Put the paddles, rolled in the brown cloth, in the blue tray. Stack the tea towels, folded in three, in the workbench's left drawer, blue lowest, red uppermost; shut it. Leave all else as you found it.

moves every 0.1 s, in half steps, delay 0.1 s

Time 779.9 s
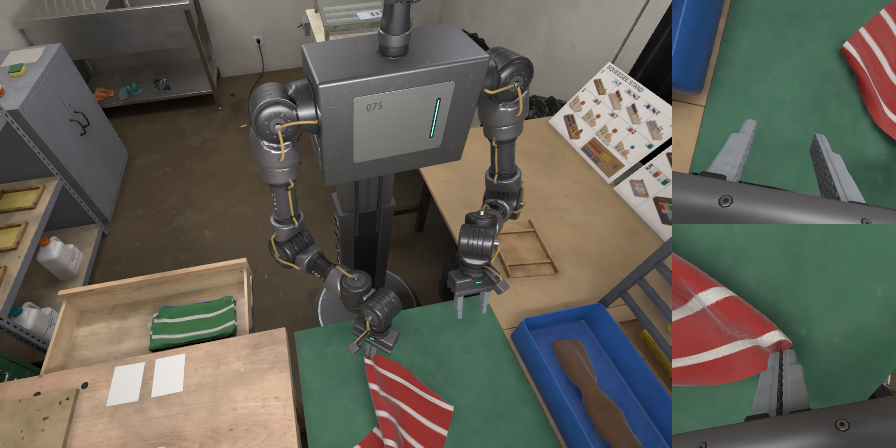C551 R515745336492599487415500553002e462699395 L578717350507592462402500482054e616697429

R525500499500494500500 L505498503500498500500 B500500488
R523500499500494500500 L505498503 B500500489
R519500498500494500500 L505500503500498500500 B500500491
R516498499 B500500493
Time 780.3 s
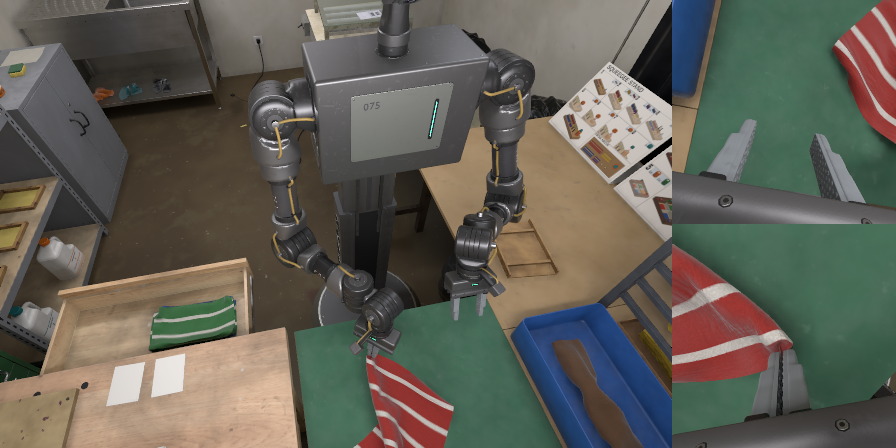C551 R516745336492599487414500552002e464699396 L575716349506592462401500484054e616696426

R514498501500496500500 L506500503500498500500 B500500495
R510500500 L508500503 B500500497
R508500499500498500500 L508500503500498500500
R508500499 L506500503
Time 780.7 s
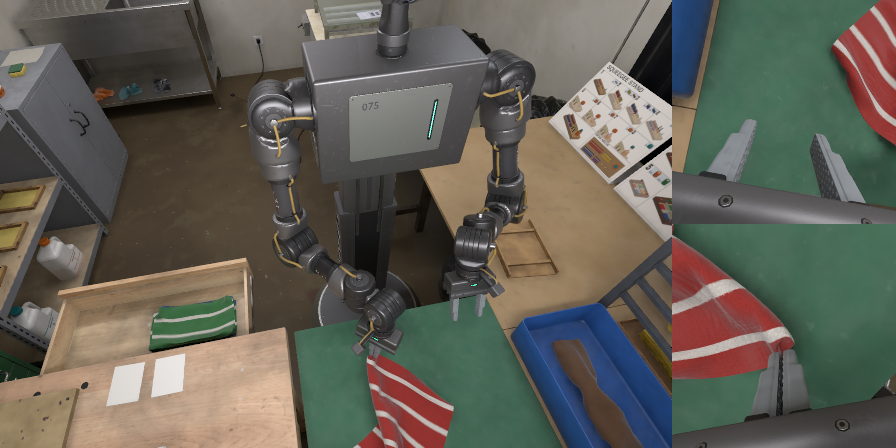C551 R517745336493599487414500551002e465699396 L575717349506592462401500484054e617696425

R506500501500498500500 L504500503
L504500501
hold
R500500500
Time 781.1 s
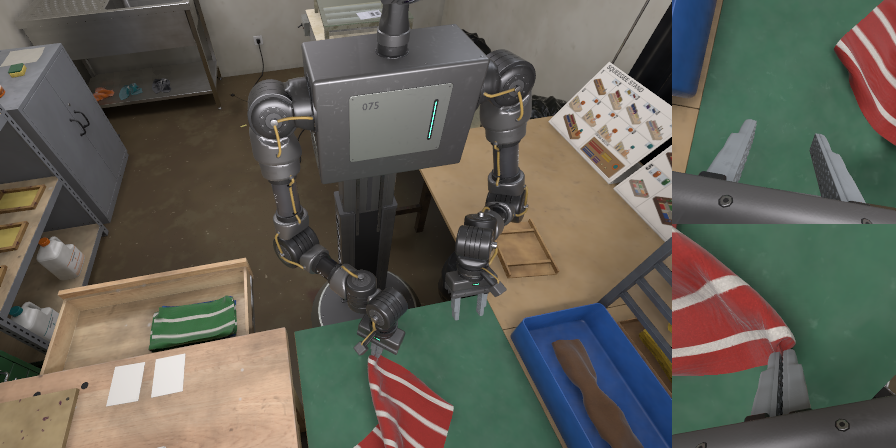C551 R518745336493599487413500550002e465699396 L576717350506592462401500483054e617696426

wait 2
R488496488500494500500 L494506491502504500500
R474492475500488500500 L487510481502506500500
R468492472500488500500 L482512476502508500500
R470492472500488500500 L482512474502508500500
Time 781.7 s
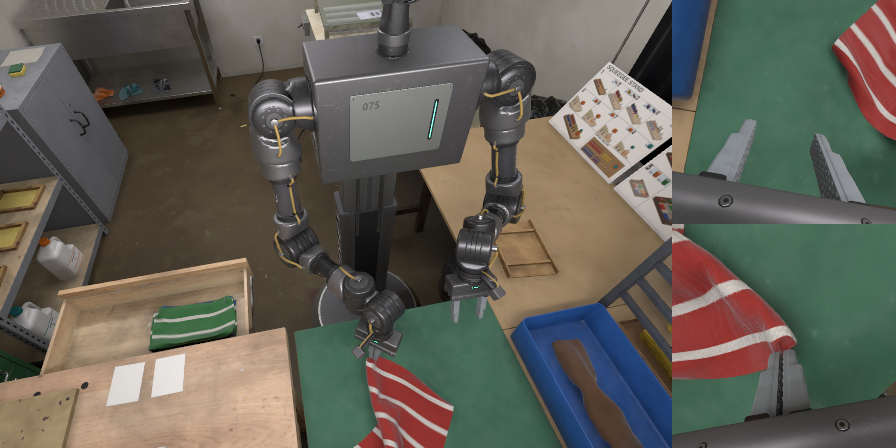C551 R516744334493599487411500546002e465699396 L575718348505593463401500486054e615697426

R471490470500486500500 L484514477502508498500
R471490470500486502500 L486512477502508498500
R471490470498488502500 L484512477502508500500
R469490470498488500500 L484514477502508500500
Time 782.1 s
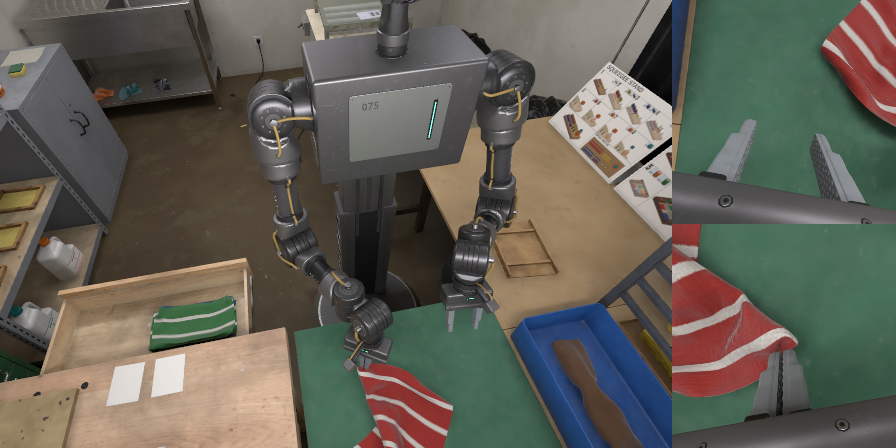C551 R509742327494599487407500537002e465699395 L572721342504593464400501492054e609698423

R470492472500488500500 L484514477502508500500
R470492472500486502500 L484512477502508500500
R471496470500486502500 L484512477502506500500
R469504468500488500500 L484512479502506500500
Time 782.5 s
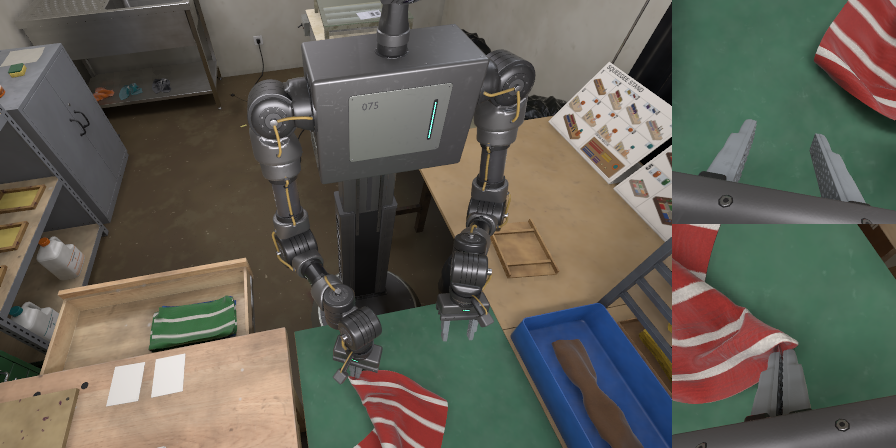C551 R503740321496599486404500528002e465698394 L568724337501594466400500498054e602698420

R469506468500488500500 L484512477502508500500
R471506468498486500500 L484512477502508500500
R469506468498486500500 L484512477502508500500
R469506470500488500500 L484512477502508500500
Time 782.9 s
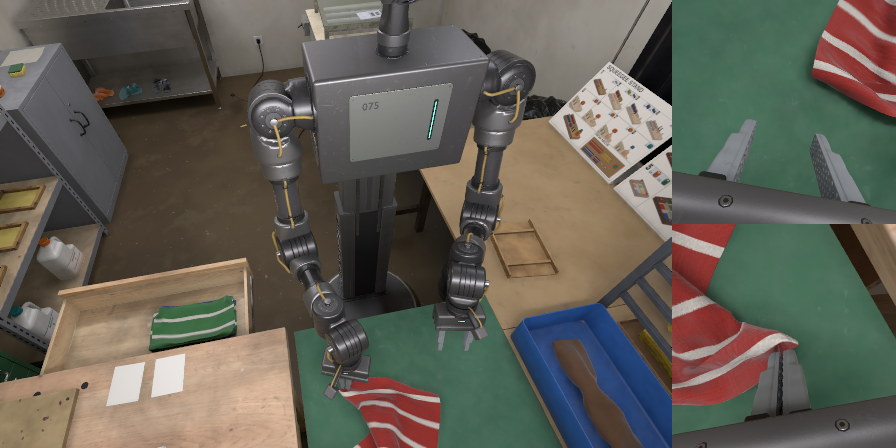C551 R495742313497599485401500517002e466698392 L564727331499595468400500504054e594698416

R471506470500488500500 L484512477502508498500
R471506468500486500500 L486514477502508498500
R469506468500486500500 L486514477502506500500
R471506470500488500500 L485512479502506500500
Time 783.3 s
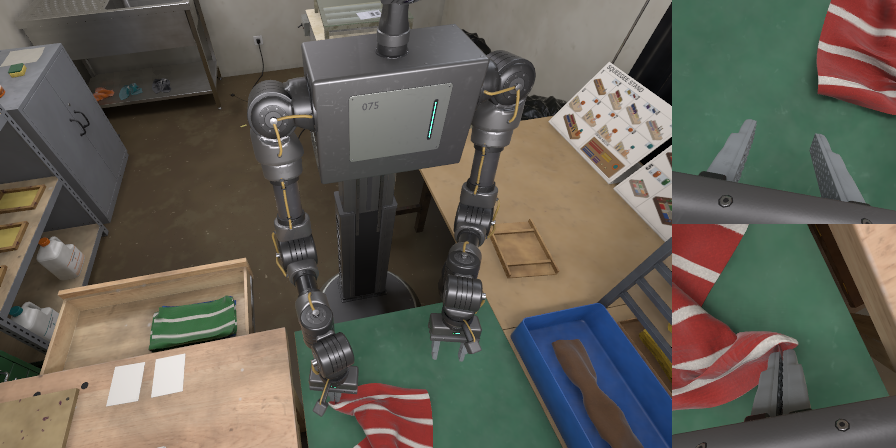C551 R490743307499599485400500508002e467697389 L561729327498595469400501510054e590697413

R481504482 L490506488502504500500
hold
hold
R502498502
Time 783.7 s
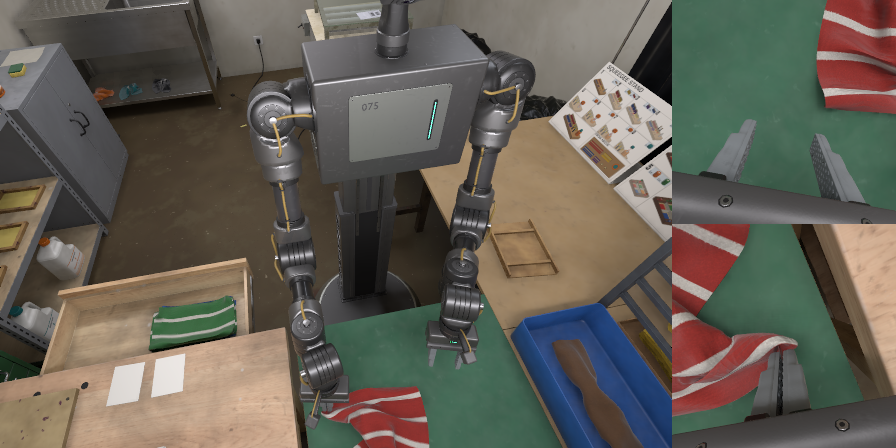C551 R485744303500599485400500503002e467696386 L559731324496596471401500512054e587696411

hold
R500500500500498500500
hold
R502500498 B500500499
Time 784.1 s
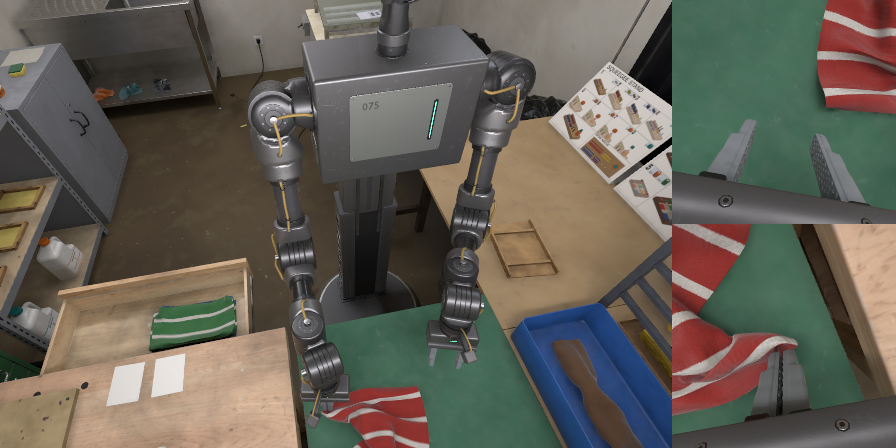C551 R486744303500599485400500503002e467696386 L559731324496596471401500512054e587696411

R506500499 L498500500500502500500 B500500496
R508500499 L492500499 B500500492
R509500497500498500500 L488500498500502500500 B500500488
R513500496500496500500 L487498496500504500500 B500500486
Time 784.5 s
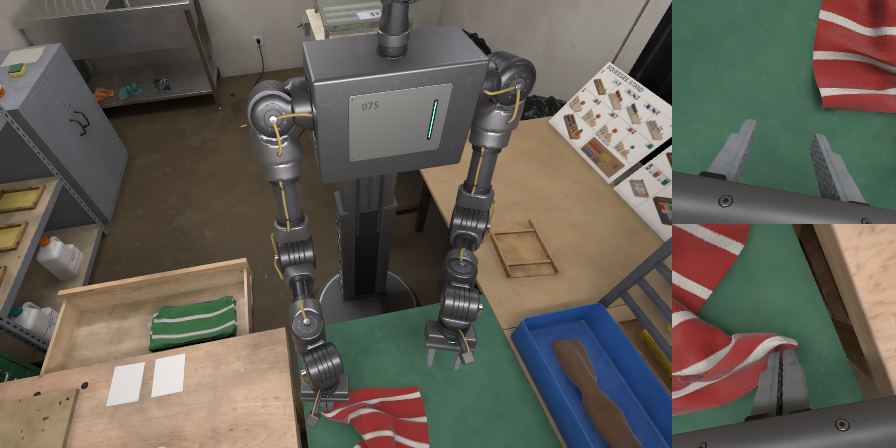C551 R485744303499599485400500504002e466696386 L557731323496596471401500514054e586696410

R519500495500496500500 L486498496 B500500483
R525498494500494500500 L488500498500502500500 B500500481
R529498492500494500500 L490500499500502500500 B500500479
R533500490500494500500 L492500499 B500500479
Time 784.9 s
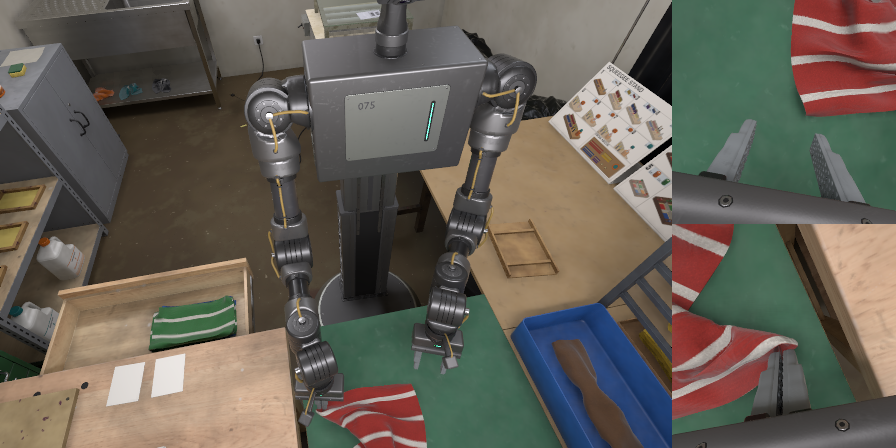C551 R482744304499599485400500505002e464695388 L548731321494596471402500521054e583696406

R537500490500492500500 L494500499 B500500479
R539498489500492500500 B500500479
R537498491500492500500 L502500500 B500500481
R537500490500492498500 L506500500 B500500484
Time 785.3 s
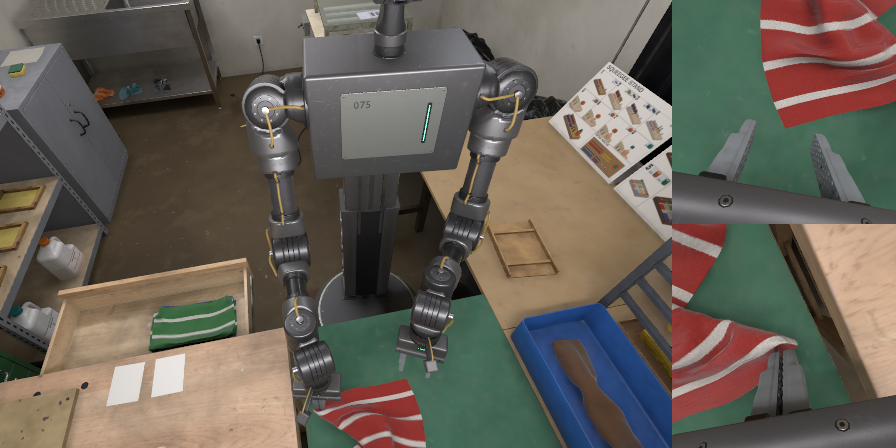C551 R480744304499599485400500506002e463694388 L539731320492596472404500528054e580696402

R534500489498492498500 L508500502 B500500487
R530500491498494500500 L510500502500498500500 B500500490
R526500494500496500500 L514500502 B500500494
R520498496500496500500 L514500500500496500500
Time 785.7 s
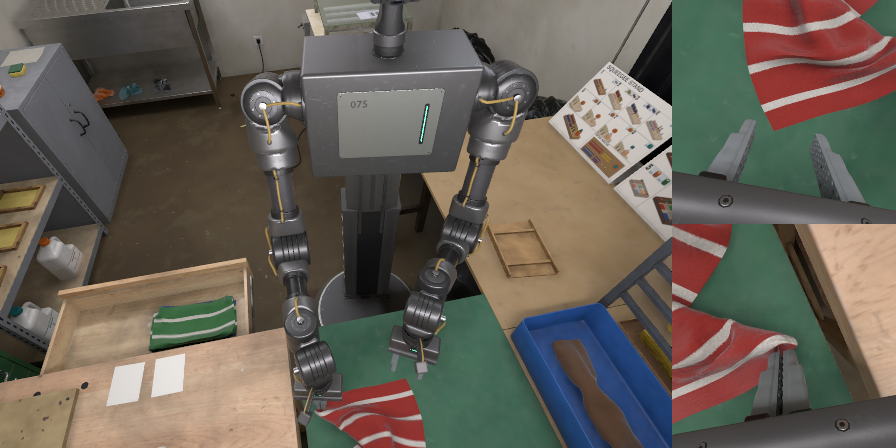C551 R482744304499599485400500505002e463692388 L535731320491596472405500531054e579696400

R518498496500496500500 L514500500
R514500496 L512498502500498500500
R508500498500498500500 L508500502500498500500
hold
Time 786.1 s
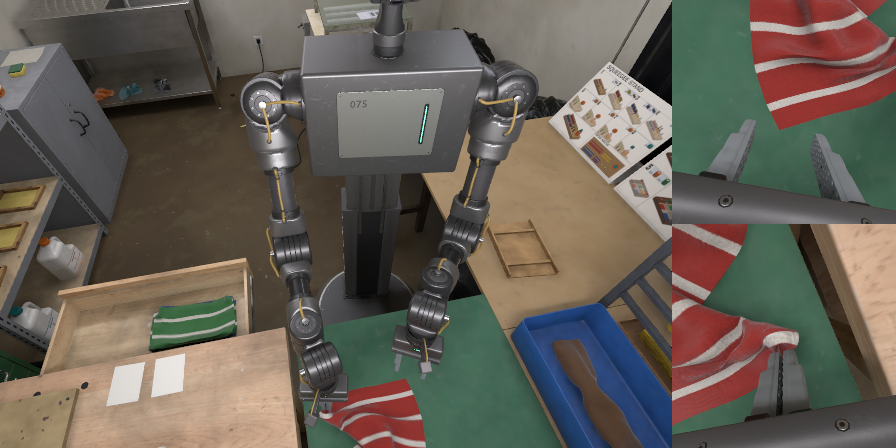C551 R485744303500599485400500503002e464691386 L538731320491596472405500530054e580697401

L500500500
hold
R500500500
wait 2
L498514500502488500500
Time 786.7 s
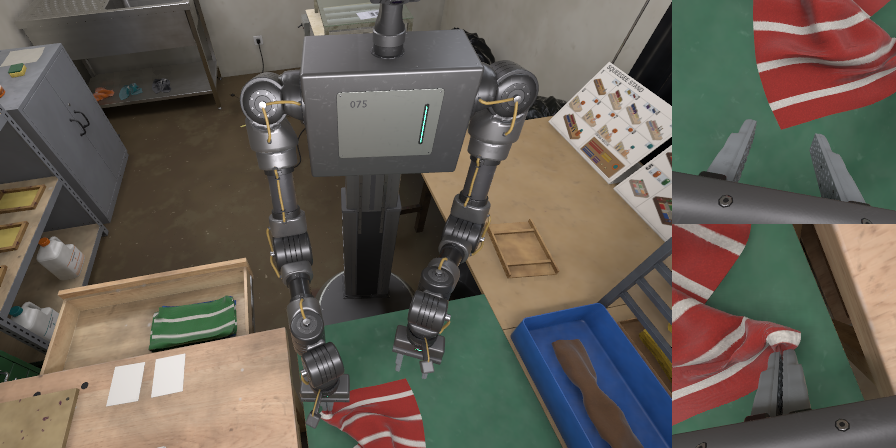C551 R486744303500599485400500503002e464691386 L538731320492596472404500529054e580696401

L494530500506476500500
L494536500508472500500
L494534500506472500500
L494536502506472500500
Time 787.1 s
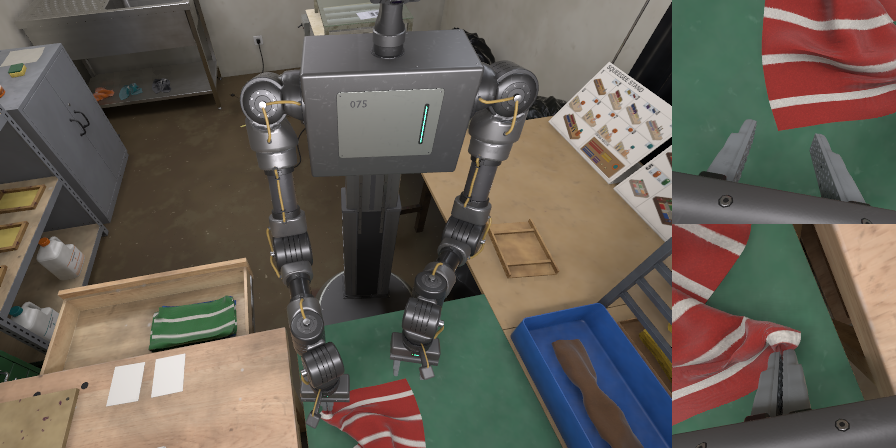C551 R486744303500599485400500503002e464691386 L537737320496597475401499513054e580696399

L494534502506472500500
L492532502506472500500
L492534502508472500500
L492536502508472500500
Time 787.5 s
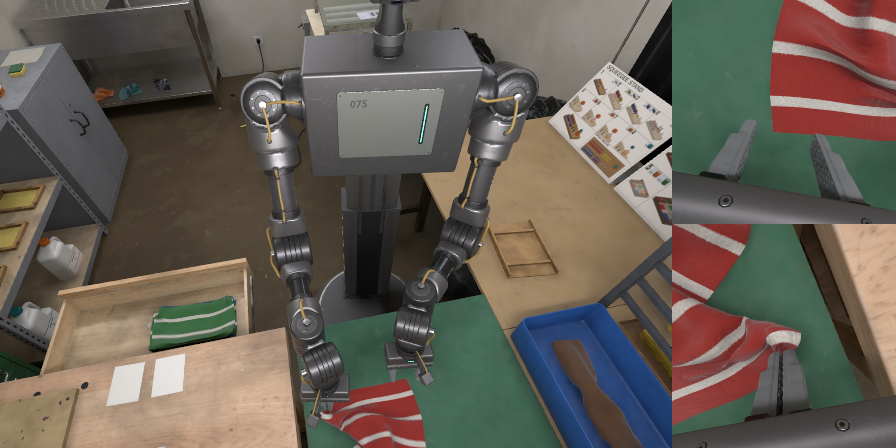C551 R486744303500599485400500503002e464691386 L535746320502598480401499488054e576694395

L494532500506474500500
L496518500504484500500
L500506502500494500500
hold
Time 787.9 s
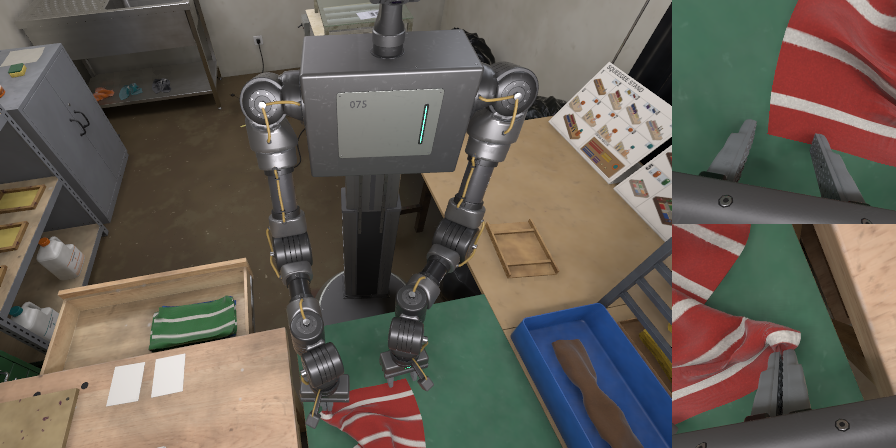C551 R485744303500599485400500503002e464691386 L534750320504599484403500476054e573693394

hold
L500506500
L500514500
L500516502
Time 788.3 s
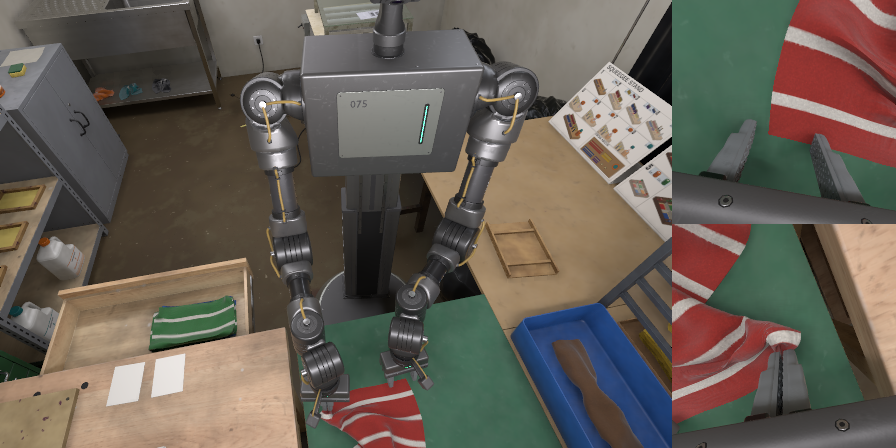C551 R486744303500599485400500503002e464691386 L534751320504598483403500476054e573693394

L500516504500500500492
L498510502
L494506500500500500485
L494504498
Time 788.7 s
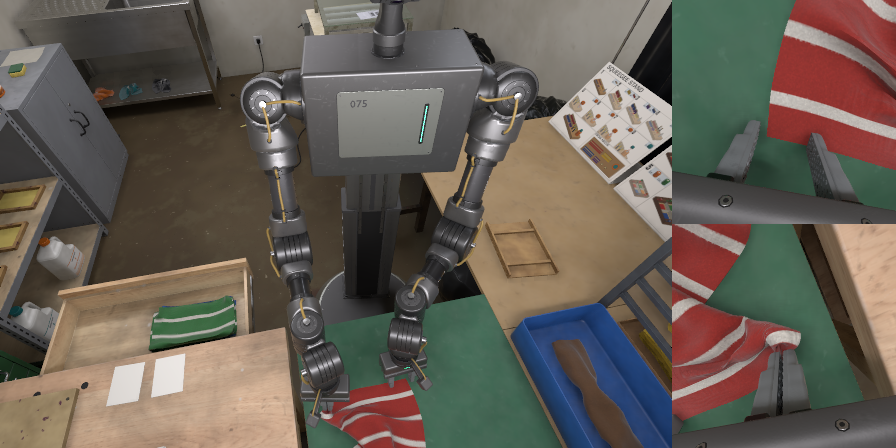C551 R486744303500599485400500503002e464691386 L533753320503598483403499476038e572693395

L496504498502500498495e502498492
L494504498e502498492
L494504498500500500496e502498494
L492504498500500500500
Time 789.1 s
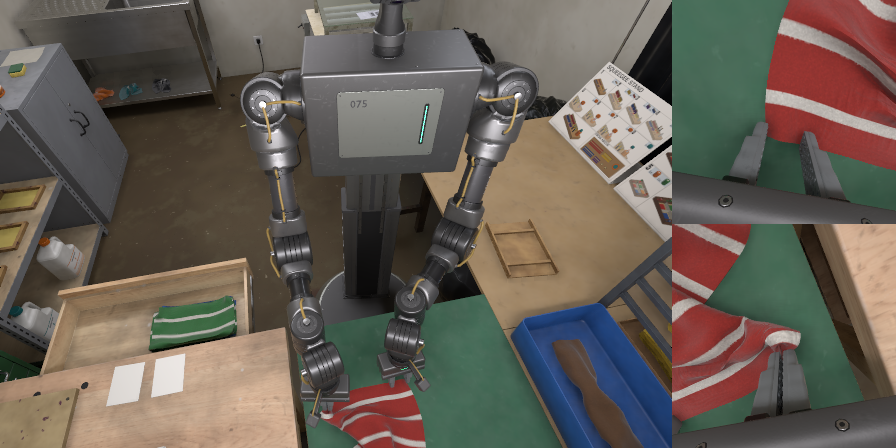C551 R486744303500599485400500503002e464691386 L532753320504599483403499476029e572693394

L494504498500500498496
L492504498
L494504498500500500495
L494504498
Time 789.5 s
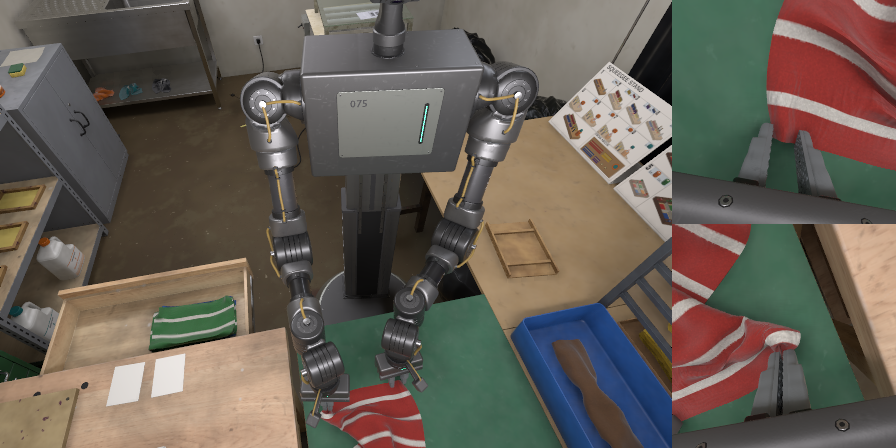C551 R486744303500599485400500503002e464691386 L531753320504598483403500476018e572692393

L496504500502500500496
hold
L498502500500502500493
L494500498500502500493e506500494
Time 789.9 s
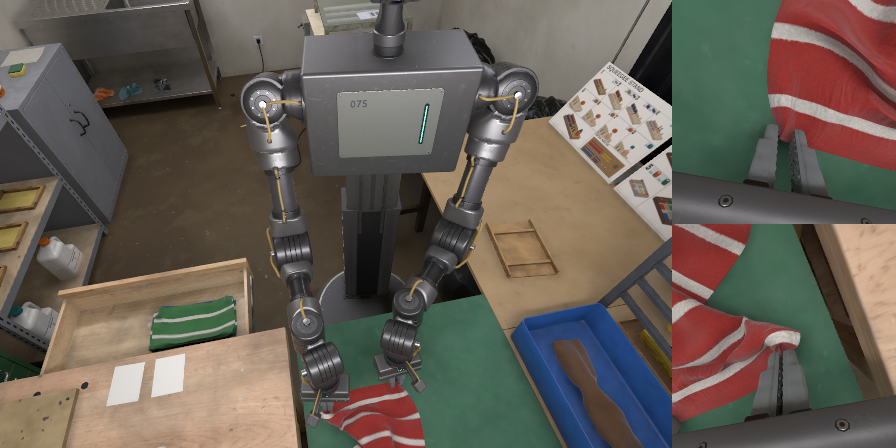C551 R486744303500599485400500503002e464691386 L531753320504599483403500476007e571692392

L494500498500500498495
hold
hold
L504494504
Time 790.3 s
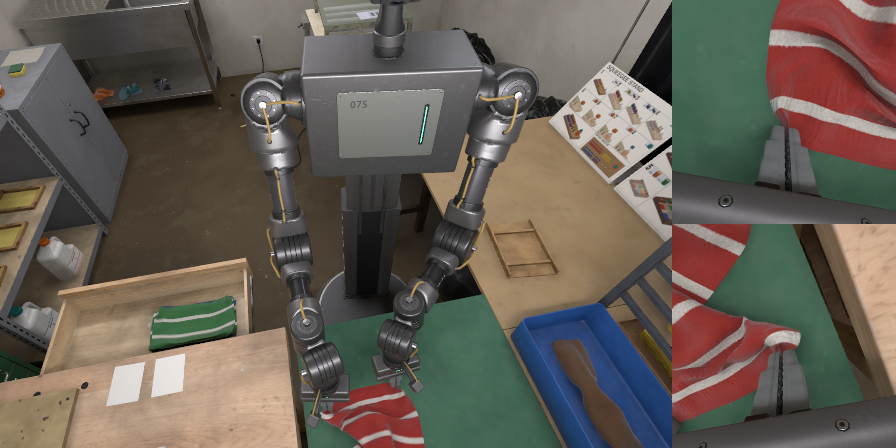C551 R486744303500599485400500503002e464691386 L530753319505598483403500476002e572692391

L510486508
L514482510
L512484508
L508490504
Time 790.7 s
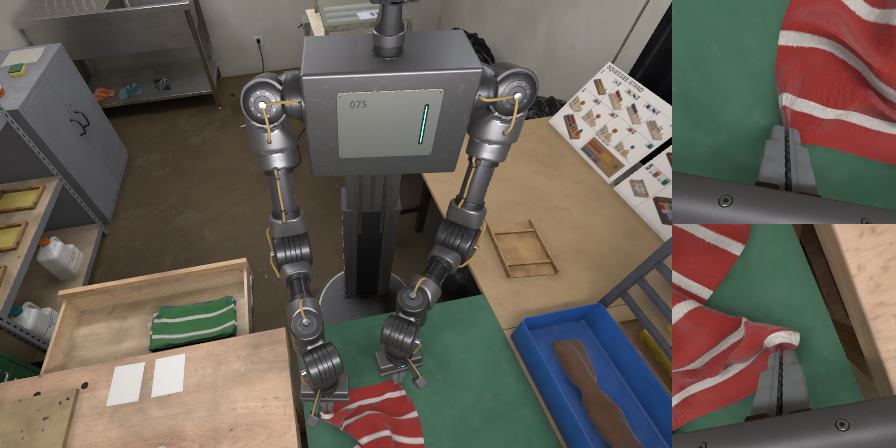C551 R486744303500599485400500503002e464691386 L532750321504598483403500476002e575693393

hold
hold
hold
hold
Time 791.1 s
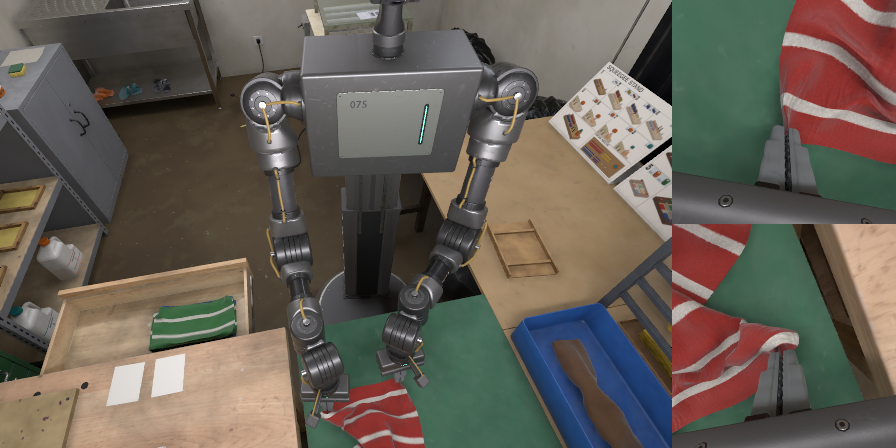C551 R485744303500599485400500503002e464691386 L532750321504599483403500476002e575693393

hold
R504494514498490500500 L508486508498500500500
R508490530494480500500 L516474514
R510488536494476500500 L520472518496500500500
R508488536494476500500 L520472520
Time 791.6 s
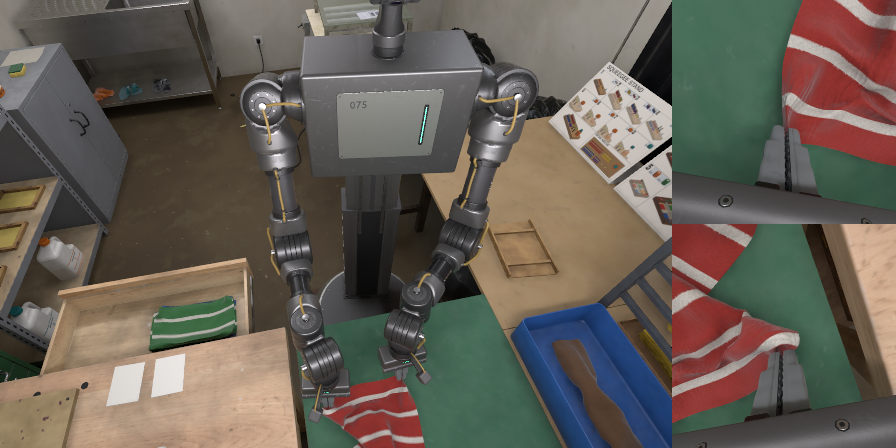C551 R487743307501598482400500493002e464694392 L534746323504598482403500476002e579695396

R510490534494476498500 L518470518496500498500
R510488532494478498500 L518470514494500498500
R510470528490490498500 L518460510490504498500
R512450524486504498500 L518446508486508498500
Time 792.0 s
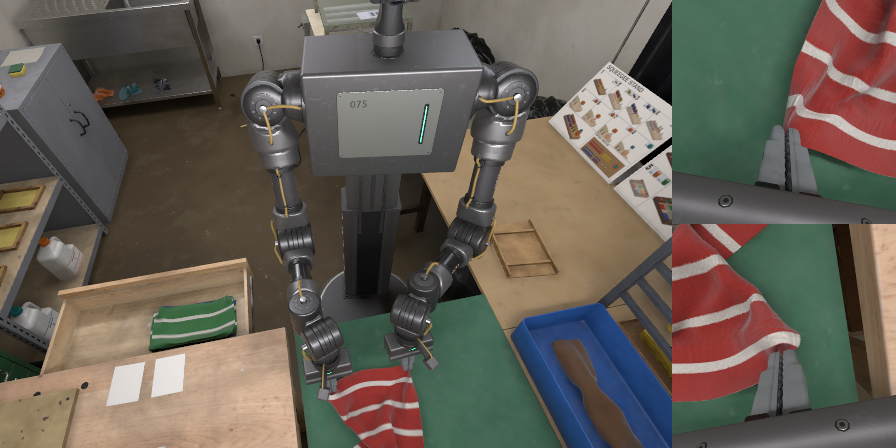C551 R488740314505598478403500478002e466697399 L538740326505597478403500476002e585696397

R512440522484510498500 L518440504484510496500
R510440522484510498500 L518440504484510496500
R510440522484510496500 L516440502484510496500
R510440520482510496500 L516440500484510498500
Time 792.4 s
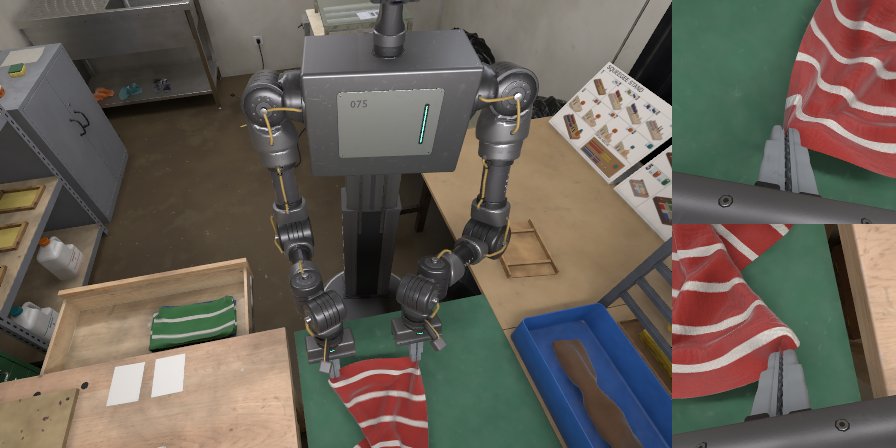C551 R491726320505594465401499483002e462699408 L542726328505594465401500484002e598694394

R508436510480510498500 L514436494482510498500
R508434500480508498500 L510432488480508498500
R508430496480508498500 L510430482478506498500
R508430494480508498500 L510430480478508498500
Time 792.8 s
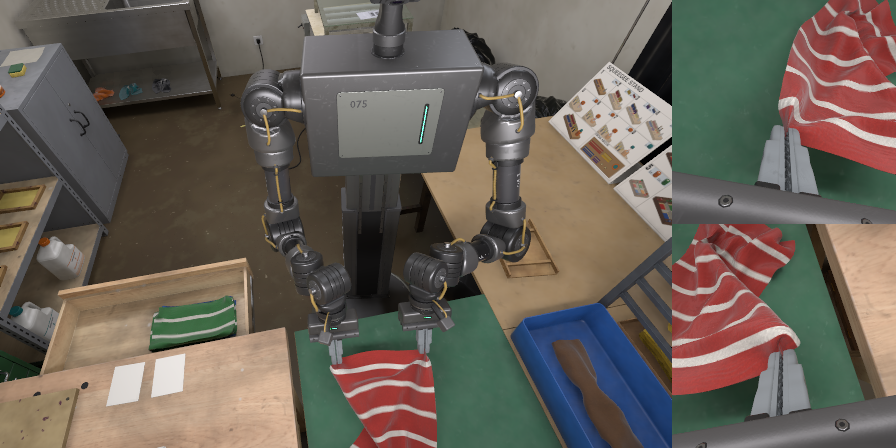C551 R493714322504588453401500490002e455699407 L545713327504588453400500490002e605691390

R506430494478508498500 L510428482478508498500
R508428496478506498500 L510428484480508500500
R506428498478506500500 L510428484480508498500
R506434498480508500500e482480456 L508434484480506498500
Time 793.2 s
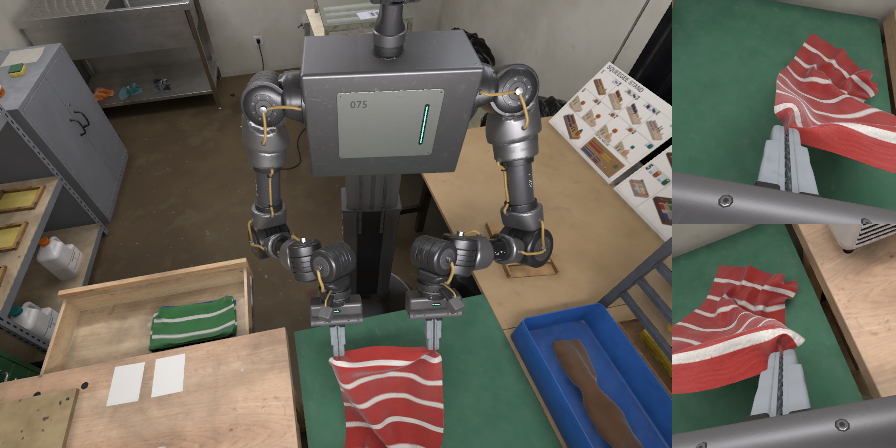C551 R494698321503579439400500495002e446696399 L547698323502579439400499496002e613685382

R504458496e496488474 L506458488486504498500
Re502498492
R500498500498500500500
L500500502
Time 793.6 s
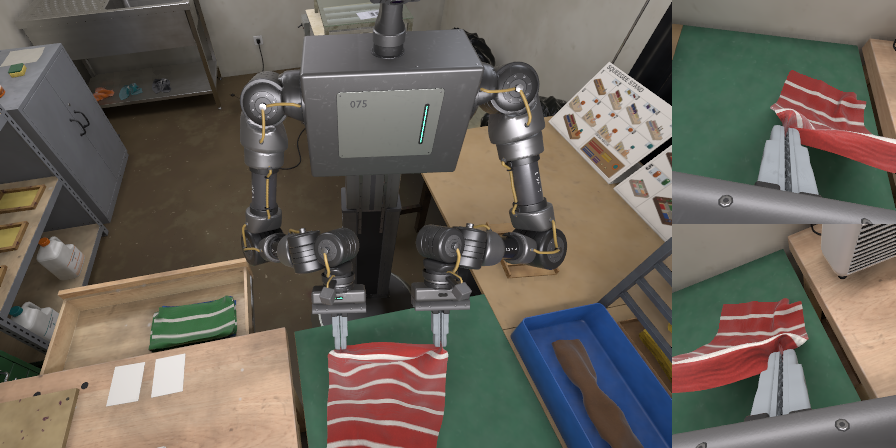C551 R496689320501574432400500499002e443693393 L548689320501573432400500499002e616681377

hold
hold
hold
hold
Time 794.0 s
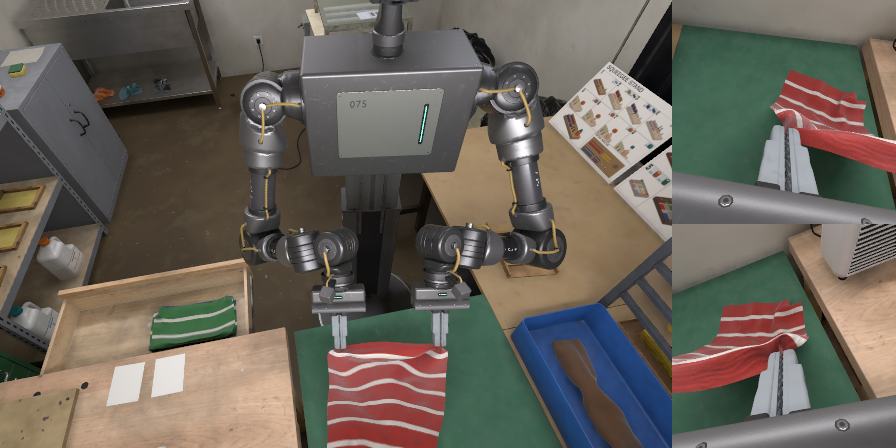C551 R495689320501573431400500499002e443693393 L548689321501573432400500499002e616681377

L502500500
L502500500
hold
hold
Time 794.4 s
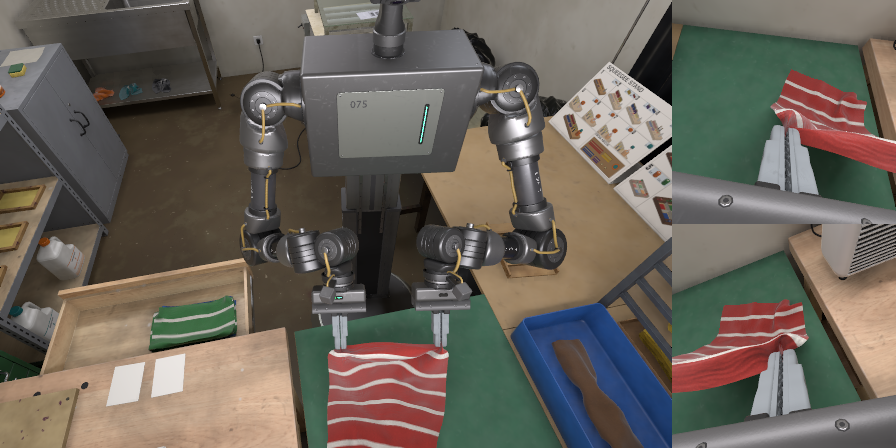C551 R495689320501573432400500499002e443693393 L548689321501573432400500499002e616681377

R500474490494500500500 L502474492494500500500
R502446482486500500500 L504446484486500500500
R502436480484500500500 L506436478484500500500
R502436480484500500500 L506438478484500500500
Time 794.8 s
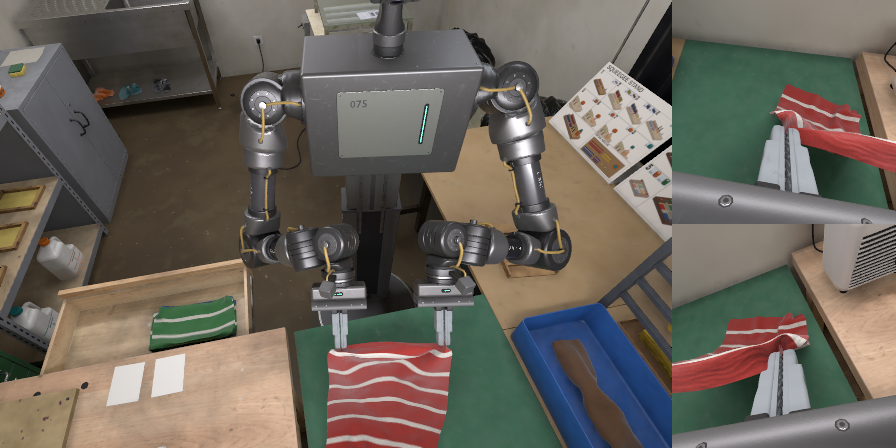C551 R496680317501567426400500499002e443691388 L549680318500567426400500500002e617677373

R502436480484500502500 L506438480482500500500
R502436480482500502500 L506436482482500500500
R502438480482502500500 L504436482484500500500
R500440482484502500500 L504438480484500500500
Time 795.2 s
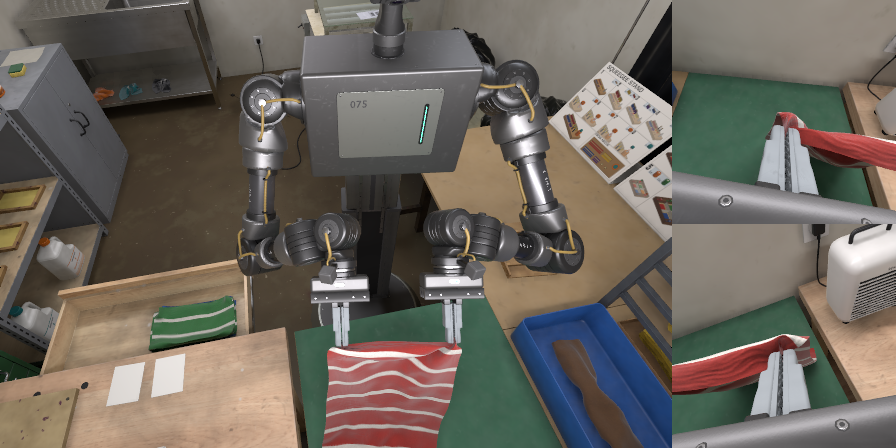C551 R497666313501557418400500499002e444686379 L550666314500558418400500500002e618671366

R498442482486500500500 L504440480484498498500
R500444480486500500500 L504444480486498498500
R500448480486500500500 L502448482486500500500
R498450482486500502500 L502450482486500500500
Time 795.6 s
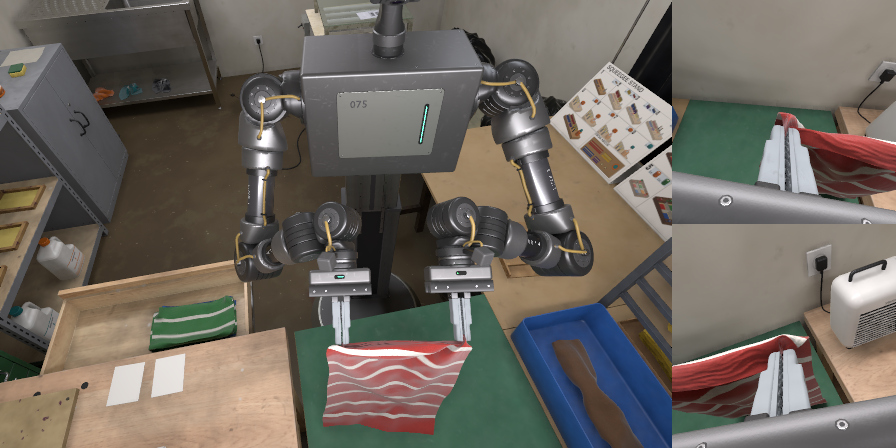C551 R497655309501549413400500499002e445683374 L550655310501549413400500499002e618667362

R498448482486500502500 L504448482486500500500
R498446482486502500500 L504448482488500500500
R498448482488502500500 L504448482488498500500e504468476
R498452482488500500500 L504450482488498500500
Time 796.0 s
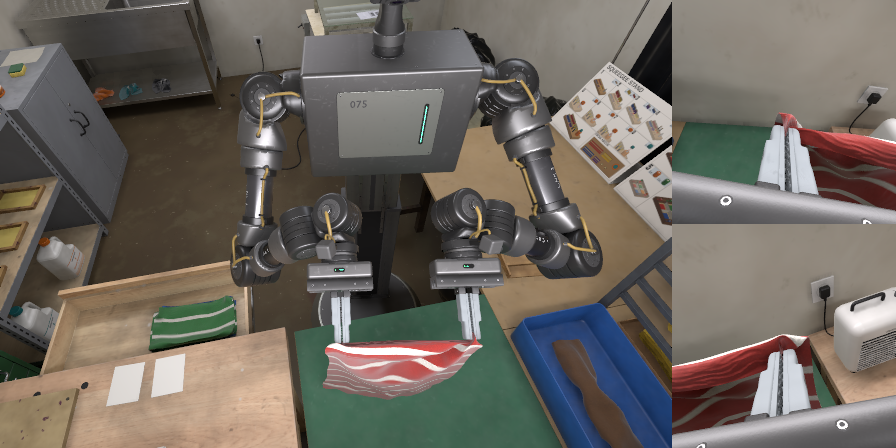C551 R497643305501540408400500499002e446677365 L551643305500540408400499500002e618660356

R498470488492500500500 L504468488492500498500
hold
hold
hold
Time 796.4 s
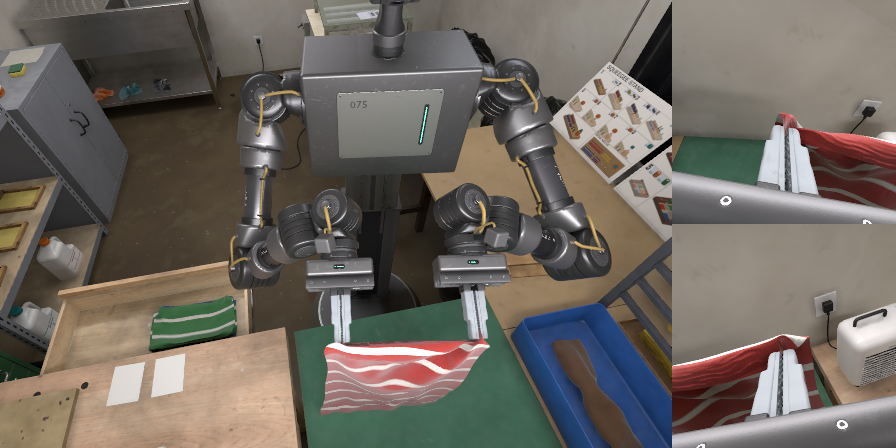C551 R497639303502536407400500498002e446675363 L551639304500536407400500500002e618657355

L502500500500498500500
hold
hold
hold
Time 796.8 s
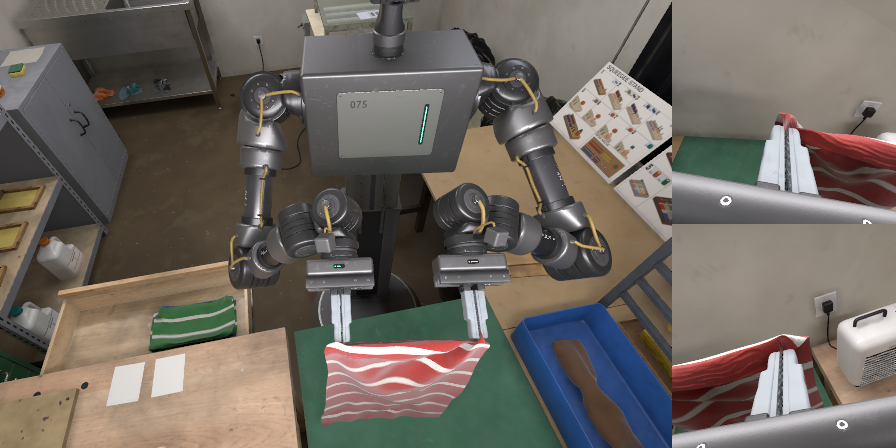C551 R497639303502536407400500498002e446675363 L551639304500536407400500499002e618657355

hold
hold
hold
hold
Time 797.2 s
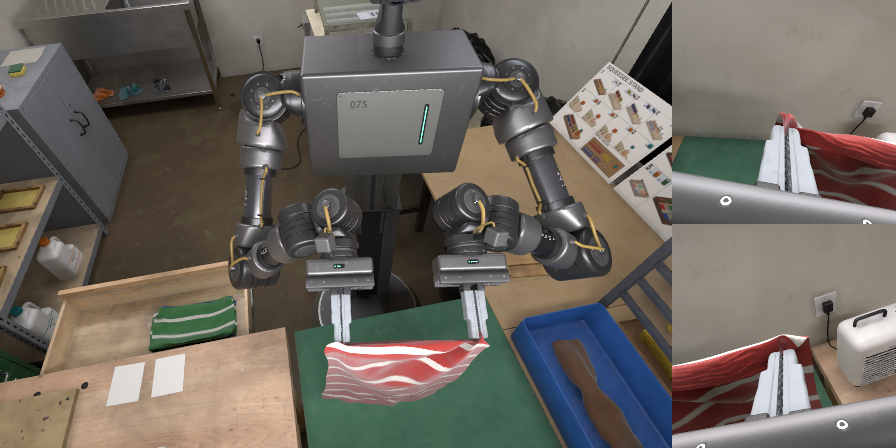C551 R497639303502536407400500498002e446675363 L551639304500536407400500499002e618657355

hold
hold
hold
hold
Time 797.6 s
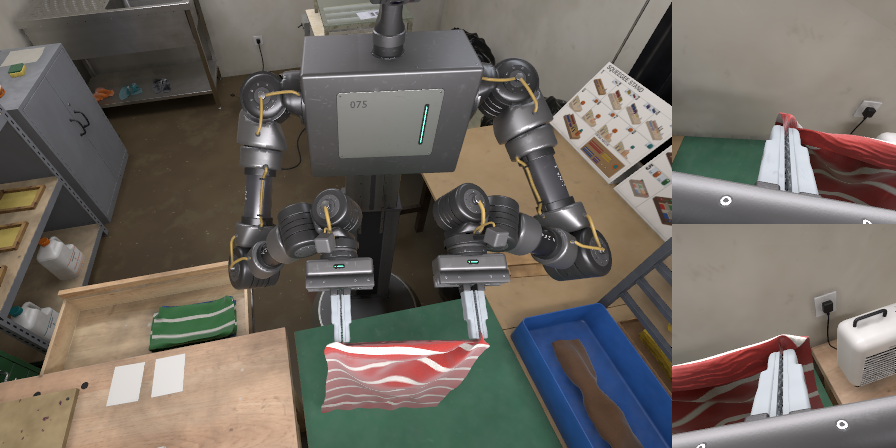C551 R497639303502536407400500498002e446675363 L551639304500536407400500499002e618657355

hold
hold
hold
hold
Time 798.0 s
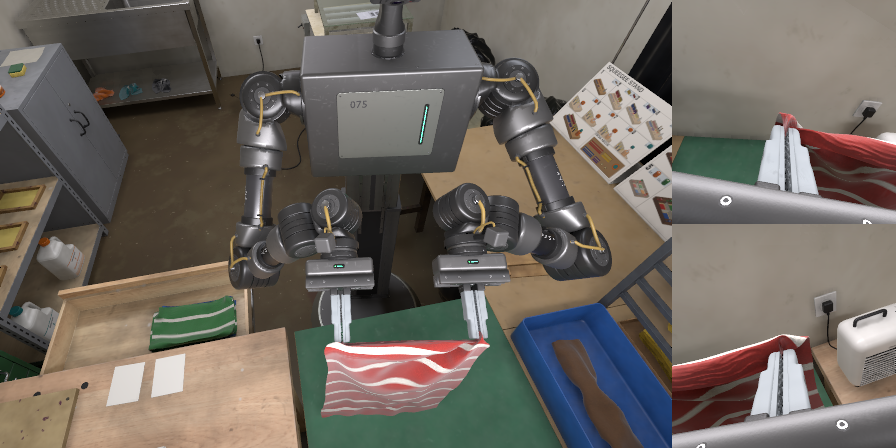C551 R497639303502536407400500498002e446675363 L551639304500536407400500499002e618657355

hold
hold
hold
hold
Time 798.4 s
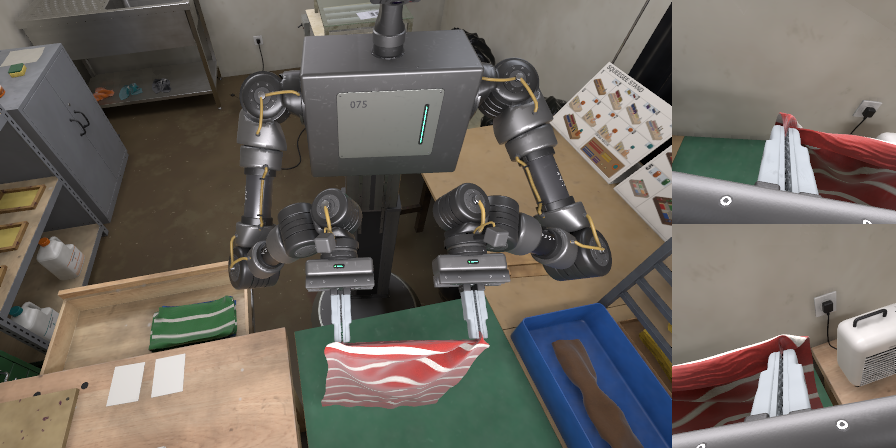C551 R497639303502536407400500498002e446675363 L551639304500536407400500499002e618657355

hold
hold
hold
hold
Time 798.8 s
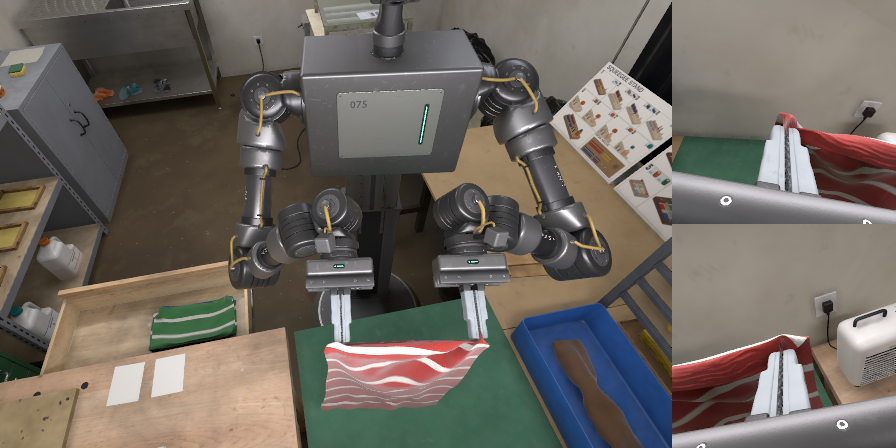C551 R497639303502536407400500498002e446675363 L551639304500536407400500499002e618657355

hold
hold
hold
R498486502498502502500 L502484502498500500500
R498472504494502500500 L502466504494500500500
